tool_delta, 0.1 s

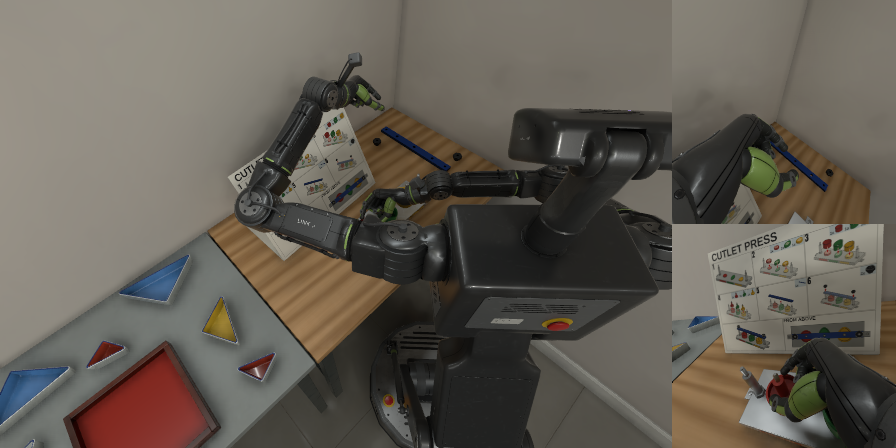R 47 814 590, -58 64 -50, -66 -1 75, 19, tips 15 23 124, 15 71 126, 6 44 71, -10 40 64, -22 40 56. L 80 564 807, 76 64 10, 12 1 -99, 18, tips 15 -24 124, 15 -70 126, 7 -44 74, -10 -40 66, -21 -39 59. Base. Camera 886, -5 81 58, 100 6 0

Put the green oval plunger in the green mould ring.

R501500500t500500500i500499500m500500502r500500502l501500502 L500500500500500500499t500499500i501500500m500500500r500500500l499500500 B500500500
